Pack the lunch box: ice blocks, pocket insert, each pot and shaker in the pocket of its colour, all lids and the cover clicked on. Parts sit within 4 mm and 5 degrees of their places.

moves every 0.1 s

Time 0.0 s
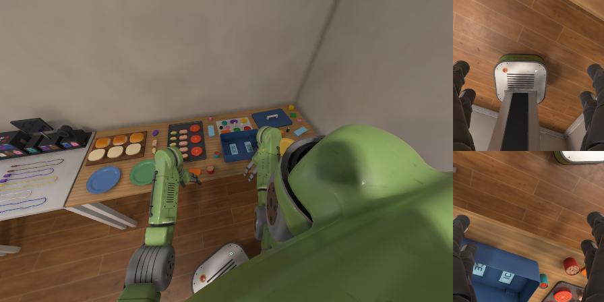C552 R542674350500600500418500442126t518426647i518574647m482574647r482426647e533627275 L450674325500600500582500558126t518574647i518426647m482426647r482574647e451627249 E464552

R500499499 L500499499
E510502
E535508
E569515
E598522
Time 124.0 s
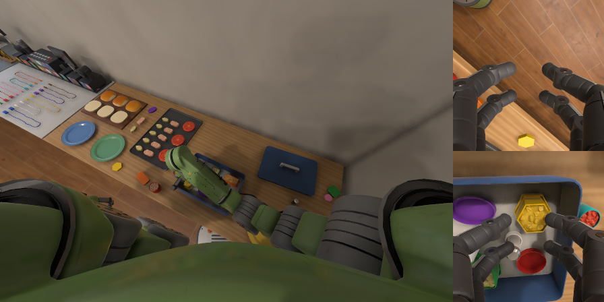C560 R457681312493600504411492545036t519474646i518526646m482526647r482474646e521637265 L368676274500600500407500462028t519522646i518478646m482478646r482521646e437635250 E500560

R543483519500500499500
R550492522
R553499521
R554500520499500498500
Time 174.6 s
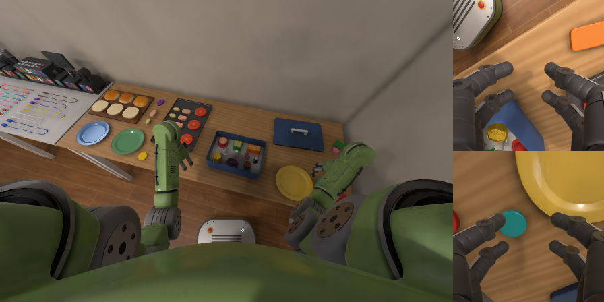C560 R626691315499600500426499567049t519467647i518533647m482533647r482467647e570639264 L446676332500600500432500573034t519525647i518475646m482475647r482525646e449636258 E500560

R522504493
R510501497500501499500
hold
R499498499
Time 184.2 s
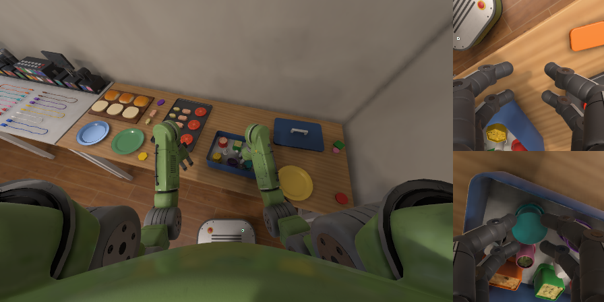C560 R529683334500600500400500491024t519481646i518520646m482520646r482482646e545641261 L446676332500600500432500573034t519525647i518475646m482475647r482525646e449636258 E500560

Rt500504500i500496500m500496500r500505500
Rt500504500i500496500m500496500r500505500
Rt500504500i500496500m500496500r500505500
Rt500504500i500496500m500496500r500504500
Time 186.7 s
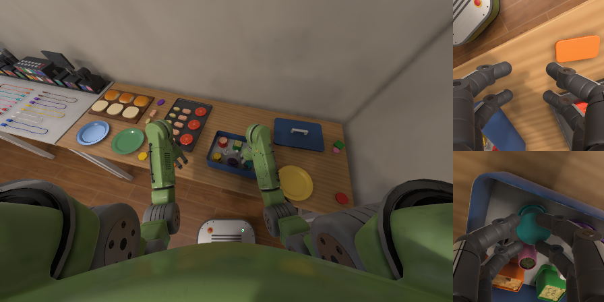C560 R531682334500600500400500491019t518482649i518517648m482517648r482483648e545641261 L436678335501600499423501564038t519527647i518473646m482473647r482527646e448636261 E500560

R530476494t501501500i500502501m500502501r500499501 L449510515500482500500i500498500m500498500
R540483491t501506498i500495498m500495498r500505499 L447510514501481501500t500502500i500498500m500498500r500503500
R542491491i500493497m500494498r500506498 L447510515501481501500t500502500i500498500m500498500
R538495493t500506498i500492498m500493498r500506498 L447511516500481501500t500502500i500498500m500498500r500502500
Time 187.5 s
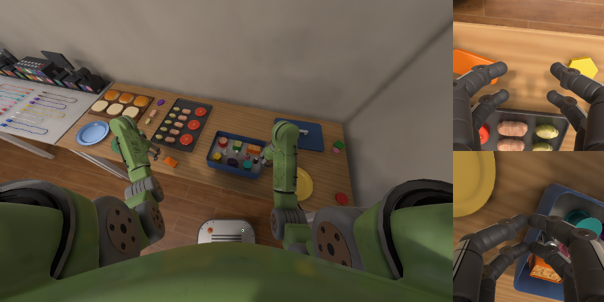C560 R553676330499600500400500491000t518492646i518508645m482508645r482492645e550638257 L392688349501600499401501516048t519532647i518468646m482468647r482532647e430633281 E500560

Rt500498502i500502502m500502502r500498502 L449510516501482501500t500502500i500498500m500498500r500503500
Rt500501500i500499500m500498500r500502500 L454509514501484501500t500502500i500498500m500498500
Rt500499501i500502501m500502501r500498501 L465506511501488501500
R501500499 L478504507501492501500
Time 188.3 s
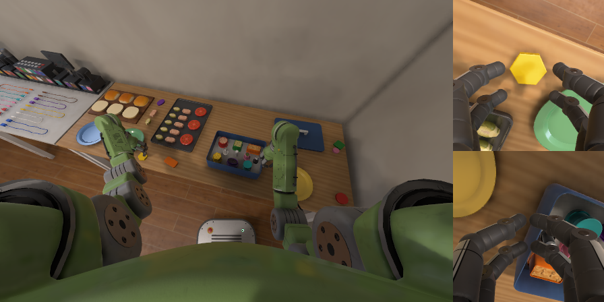C560 R553676330500600500400500491003t518491646i518509646m482509646r482491646e550638257 L373692355501600499400501494052t519534647i518466646m482466647r482534646e417622292 E500560

hold
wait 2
L502499499
hold
hold
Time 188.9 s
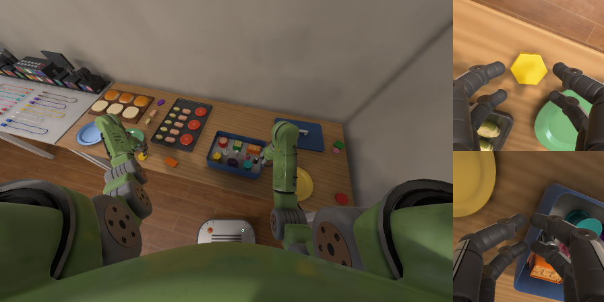C560 R553676330500600500400500491003t518490646i518509646m482509646r482491646e550638257 L374692355500600500400500494052t519534647i518466646m482466647r482534646e417623292 E500560

hold
L501506500501501500500
L501513500501502500500
L501520500501503501500
L500522500500504501500
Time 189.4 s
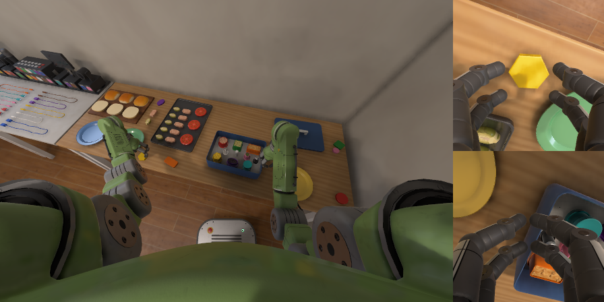C560 R553676330500600500400500491003t518490646i518509646m482509646r482491646e550638257 L374697356500600500400500496053t519534647i518466646m482466647r482534646e417623293 E500560

L501518500
L501511499
L501505499
hold
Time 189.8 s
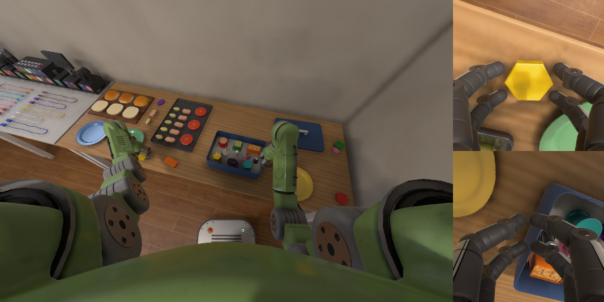C560 R553676330500600500400500491003t518490646i518509646m482509646r482491646e550638257 L374703356500600500400500499053t519534647i518466646m482466647r482534646e416622294 E500560

hold
Lt500497500i500503500m500503500r500497500
Lt500491500i500508500m500508500r500492500
Lt500487500i500512500m500512500r500488500
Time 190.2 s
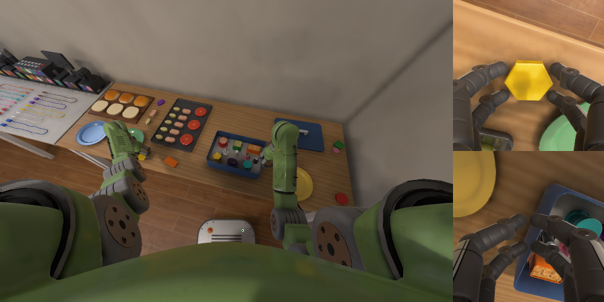C560 R553676330500600500400500491003t518490646i518509646m482509646r482491646e550638257 L374703356500600500400500499042t519528647i518471647m482471647r482529647e416622294 E500560

Lt500498500i500502500m500502500r500498500
Lt500496498i500507498m500507498r500493498
Lt500492497i500511497m500511497r500489497
Lt500490497i500513496m500514496r500487496
Lt499495499i500508498m500508498r500492498
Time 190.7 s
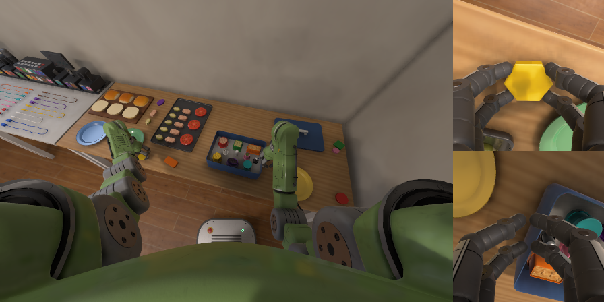C560 R553676330500600500400500491003t518490646i518509646m482509646r482491646e550638257 L374703356500600500400500499034t519524646i518475646m482475646r482525646e416622294 E500560

hold
hold
L505490499
L511480498
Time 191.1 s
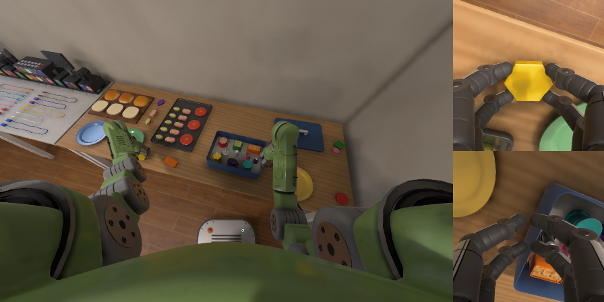C560 R553676330500600500400500491003t518490646i518509646m482509646r482491646e550638257 L374702356500600500400500499034t518525646i518475646m482475646r482525646e417622293 E500560

L525475497500502501500
L539476496500504501500t500493498i500509498m500509498r500491498
L550479495500505501500t500492498i500510498m500511498r500490498
L554483495500506501500i500512497m500512497r500488497
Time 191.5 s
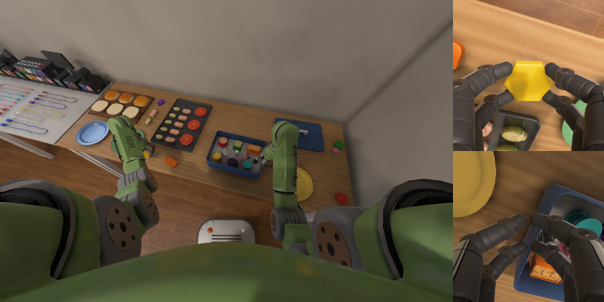C560 R553676330500600500400500491003t518490646i518509646m482509646r482491646e550638257 L388693355498600501400498503034t519525646i518475646m482475646r482525646e427630287 E500560

L556487496500505501500
L555488496499505501500
L555489496499504501500
L555489495500504500500
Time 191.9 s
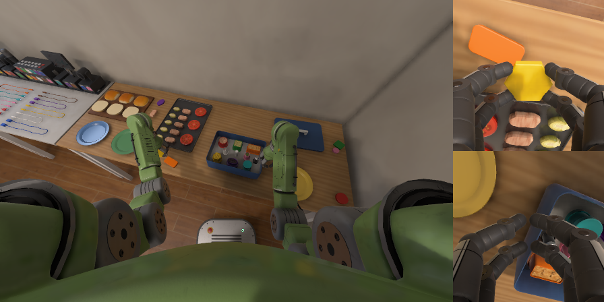C560 R553676330500600500400500491003t518490646i518509646m482509646r482491646e550638257 L410688353496600501401496510034t519525646i518475646m482475646r482525646e438634280 E500560

L556490495500504500500
L556489495500504500500
L556490496500504501500
L555490496500504501500
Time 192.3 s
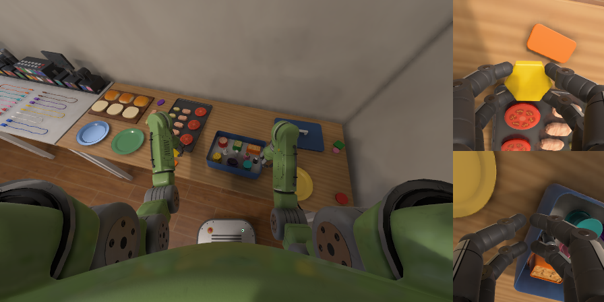C560 R553676330500600500400500491003t518490646i518509646m482509646r482491646e549638257 L432683352494600502401494515034t519525646i518475646m482475646r482525646e446636276 E500560

L555491496499504500500
L555491495499504500500
L555492495500504500500
L555492495500504500500t500495498i500507498m500508498r500493498
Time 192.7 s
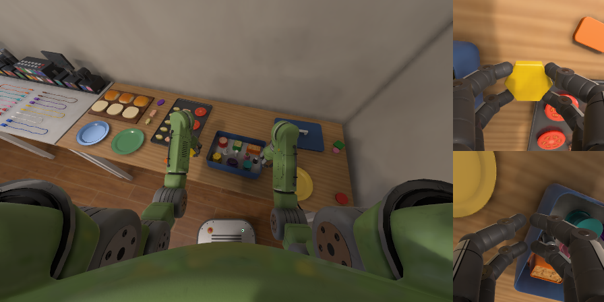C560 R553676330500600500400500491003t518490646i518509646m482509646r482491646e549638257 L455680350493600502403493521034t519525646i518475646m482475646r482525646e453636274 E500560

L555492496500505501500t500494498i500509498m500509497r500491498
L554494496500505501500t500493498i500510497m500511497r500490497
L552496496501505500500t500494499i500509498m500509498r500491498
L547497496500504500500i500508498m500508498
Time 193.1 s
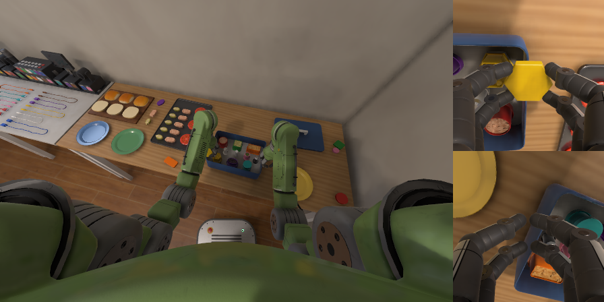C560 R553676330500600500400500491003t518490646i518509646m482509646r482491646e549638257 L477678348491600503404491528034t519525646i518475646m482475646r482525646e460635276 E500560

L535497497500503500500i500507498r500492498
L522498497500502500500i500509498m500509498r500491498
L510499498t499495498i500507498m500508498r500492498
hold
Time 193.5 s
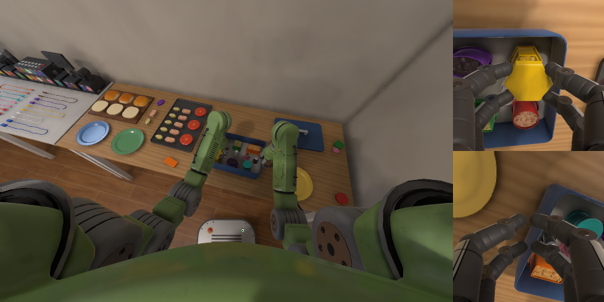C560 R553676330500600500400500491003t518490646i518509646m482509646r482491646e549638257 L488677348491600503405490531034t519525646i518475646m482475646r482525646e464634277 E500560

L499500499
hold
L499501499
L498506498500500499500
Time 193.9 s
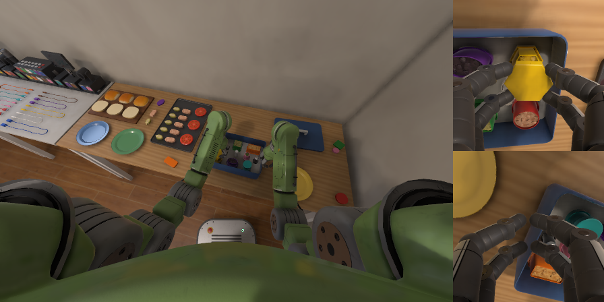C560 R553676330500600500400500491003t518490646i518509646m482509646r482491646e549638257 L488677348491600503405491531034t518525646i518475646m482475646r482525646e464634277 E500560

L497513497500499499500
L498516498
L499515499
L500512499
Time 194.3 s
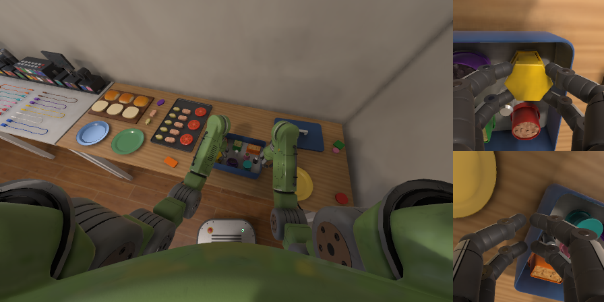C560 R553676330500600500400500491003t518490646i518509646m482509646r482491646e549638257 L487683347492600502405491530034t518525646i518475646m482475646r482525646e463636276 E500560

L500509499t500496499i500505499m500506498r500494498
L499505499t500499500i500502500m500502500r500498500
Lt500501500i500499500m500499500r500501500
Lt500501500i500499500m500499500r500501500
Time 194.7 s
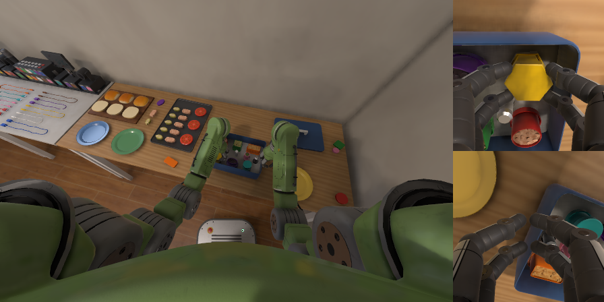C560 R553676330500600500400500491003t518490646i518509646m482509646r482491646e549638257 L487686347492600503405491530037t519526646i518474646m482474647r482527646e463637275 E500560

Lt500502500i500498500m500498500r500502500
Lt500502500i500498500m500498500r500502500
Lt500506500i500494500m500494500r500506500
hold
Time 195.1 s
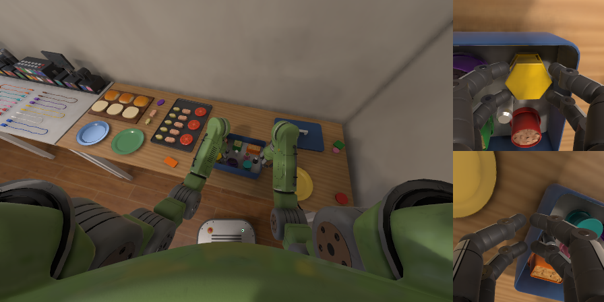C560 R553676330500600500400500491003t518490646i518509646m482509646r482491646e549638257 L487686347492600503405491530045t519531646i518470646m482470647r482530646e463637275 E500560

Lt500504500
Li500498500m500498500r500502500
hold
Lm500499500
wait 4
L499500499
hold
hold
L499499499
hold
L499498499500500499500
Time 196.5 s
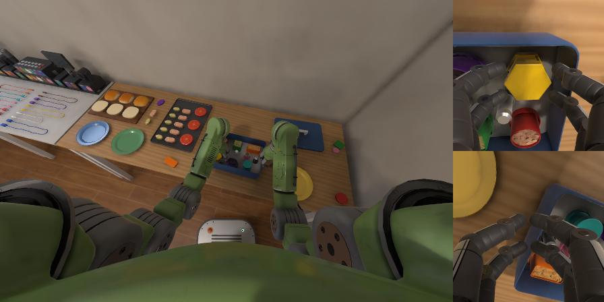C560 R553676330500600500400500491003t518490646i518509646m482509646r482491646e549638257 L487686347492600503405491530050t519533646i518467646m482467646r482533646e463637275 E500560

L498494499499500495500
L497490500498500491500
L498491500498500493500
hold
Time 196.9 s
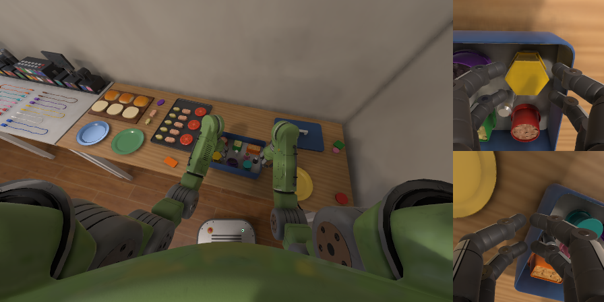C560 R553676330500600500400500491003t518490646i518509646m482509646r482491646e549638257 L486683347500600501405500530050t519533646i518467646m482467646r482533646e461637276 E500560

hold
Lt500498500i500502500m500503500r500498500
Lt500492500i500508500m500508500r500492500
Lt500488500i500512500m500512500r500488500
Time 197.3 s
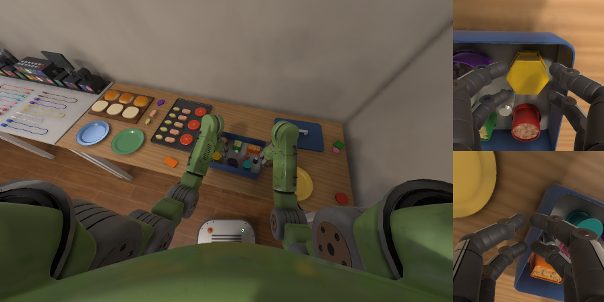C560 R553676330500600500400500491003t518490646i518509646m482509646r482491646e549638257 L486683347500600500405500530041t519528646i518471646m482471647r482529646e461637276 E500560

Lt500488500i500512500m500512500r500488500
Lt500489500i500511500m500512500r500488500
Lt500497499i500504499m500505499r500495499
Lt500499500i500501500m500501500r500499500
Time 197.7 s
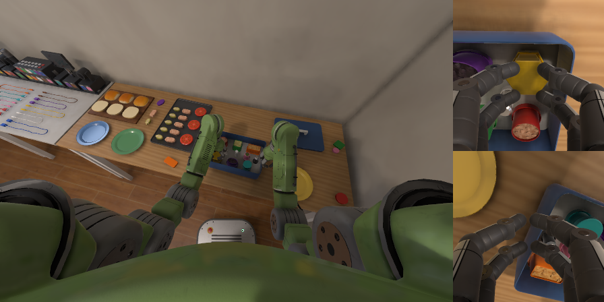C560 R553676330500600500400500491003t518490646i518509646m482509646r482491646e549638257 L486683347500600500405500530019t519517646i518482646m482483646r482517646e461637276 E500560

Li500501500m500501500r500499500
Lt500496500i500506499m500506499r500494499
Lt500499500i500501500m500501500r500499500
Lt500499500i500501500m500502500r500499500
Lt500496498i500506498m500506498r500494498
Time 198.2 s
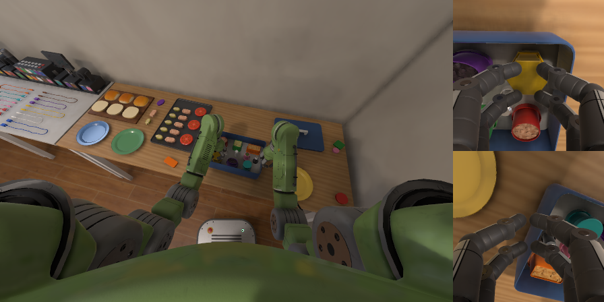C560 R553676330500600500400500491003t518490646i518509646m482509646r482491646e549638257 L486683347500600500405500530015t519516646i518485646m482485646r482515646e461637276 E500560

Lt500499500i500501500m500501500r500499500
L500504499t500497499i500505499m500505499r500495499
L500508499t500494498i500508497m500508497r500492497
L499511499t500501501i500497501m500497501r500503501
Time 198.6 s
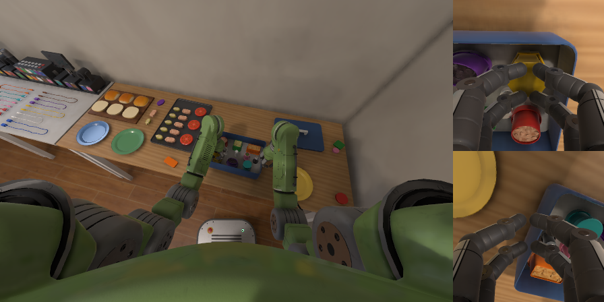C560 R553676331500600500400500491003t518490646i518509646m482509646r482491646e549638257 L486685347500600500405500530003t519510644i518492644m482492644r482508644e461637276 E500560

L499512499t500504502i500495502m500494502r500506502
L500514498t500507503i500493503m500491503
L500517498t499508504i500492504m500490504r500508503
Lt499508504i500491504m500489504r500509503
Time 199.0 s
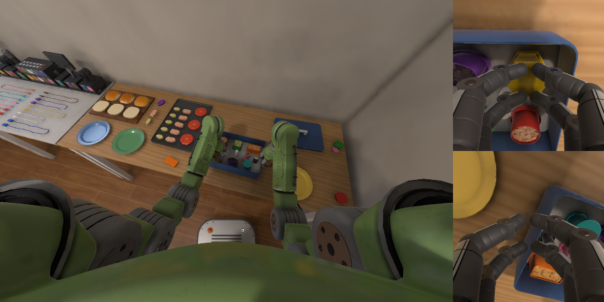C560 R553676332500600501400500491003t518490646i518509646m482509646r482491646e550638259 L487686349500600502405500530003t519510644i518491644m482491644r482509644e461637278 E500560

Lt499509505i500489505m500488505r500510504
Lt499510505i500488505m500487505r500511504
Lt499511505i500487505m500485505r500512504
Lt499512505i500486505m500485505r500511504
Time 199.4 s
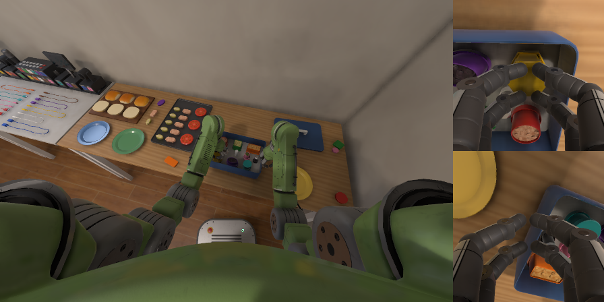C560 R553676332500600501400500491003t518490646i518509646m482509646r482491646e549638259 L487685349500600501404500530005t519511644i518490644m482490644r482512645e461637278 E500560

R506502501500501500500t500499500i500502500m500501500r500498500 L499513498t498516505i500482505m500481505r500515504
R515503499500505500500 L498504498t498517505i500481505m500480505r500515504
R528505497499510500500t500496500i500504500m500504500r500496500 L491493495t499517505i500481505r500514504
R541506494499514500500 L479481490m500486503
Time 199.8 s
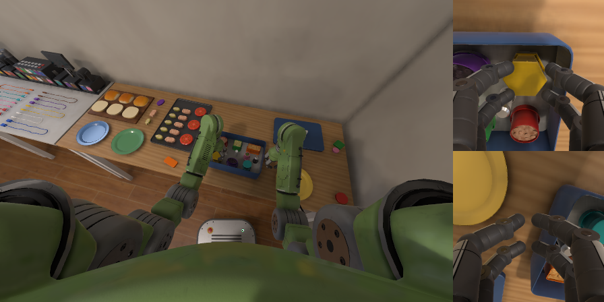C560 R561677329499600500400499500008t518488646i518512646m482512646r482488646e550638256 L484683346500600500405500530039t517528650i518473649m482473649r482526649e461637275 E500560

R548506489500516500500t500495500i500505500m500506500r500495500 L465476485t501495498i500499500m500495501r500497499
R548505486501518499500m500504500 L455482480t501490497i500509498m500508498r500492498
R545505486500518499500t500495500i500505500m500505500r500495500 L448492477t501491497i500511497m500512497r500491498
R542505488500518499500m500504500 L447496478
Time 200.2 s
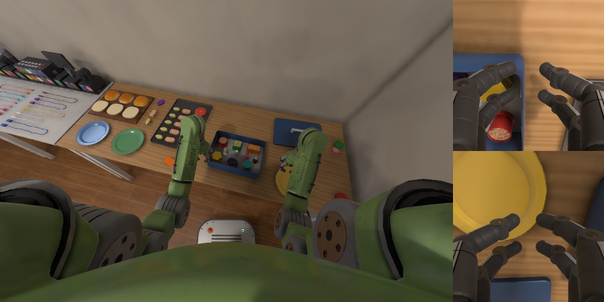C560 R580680325499600500403499525019t518482646i518517646m482517646r482483646e553640256 L466677340501600501405501530023t519519647i518480647m482479647r482519647e454637268 E500560

R541507488500518499500t500495500i500505500m500505500r500495500 L448498480t500496500i500507499m500508499r500495499
R542507487500518499500m500504500r500496500 L451499481t500497499i500505498m500505498r500495498
R544507485500518499500t500495500i500505500m500505500r500495500 L459499484t500493498i500510497m500509497r500490497
R545507482500518499500i500504500m500504500r500496500 L471498488t500498499i500502499m500502499r500498499
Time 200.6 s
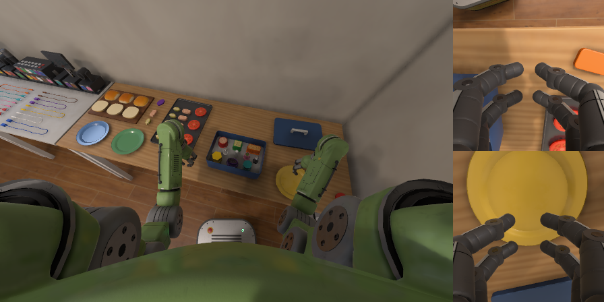C560 R598683319499600501413499549029t518477646i518522646m482522646r482478646e557641256 L448676333501600500405501530009t519513645i518488645m482487645r482512645e450638259 E500560

R545507481500518500500t500495500i500505500m500505500r500495500 L484499492t500497499i500505499m500505499r500496499
R545506481500518499500t500496500i500505500m500504500r500495500 L493499496t500502502i500496502m500498502r500504502
R545507480500518499500t500495500i500505500m500505500r500495500
R544507479500518499500t500496500i500505500m500504500r500496500 Lt500502501
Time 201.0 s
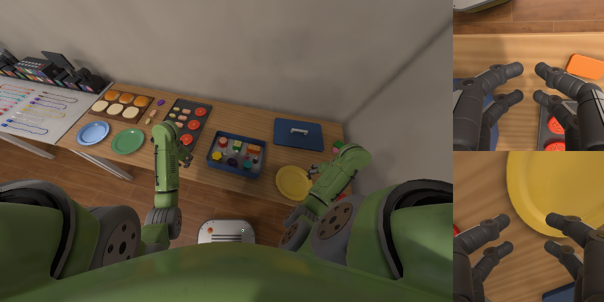C560 R617686311499600501428499569040t518471646i518528646m482528647r482472646e562641258 L445676332501600500405500530013t519514647i518486647m482486646r482514647e449637258 E500560

R543507479499518499500t500496500i500505500m500505500r500495500 L500500499
R542506478499518499500t500496500i500504500m500505500r500496500 Lm500499500
R541506477500518499500t500495500i500505500m500505500r500495500
R540506477500518500500t500496500i500504500m500504500r500495500
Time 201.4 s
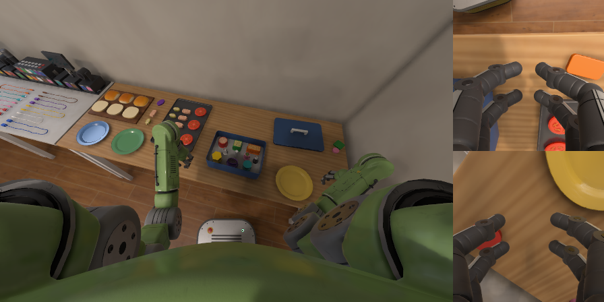C560 R634689302499600500448499586051t518466646i518533646m482533647r482467646e570640259 L445676332500600500405500530014t519515647i518485647m482485647r482515647e449637258 E500560

R540506477500518500500t500496500i500505500m500505500r500495500
R540506477500517499500t500496500i500504500r500496500
R534505479500515499500t500496500i500504500m500504500r500496500
R524503484500510499500
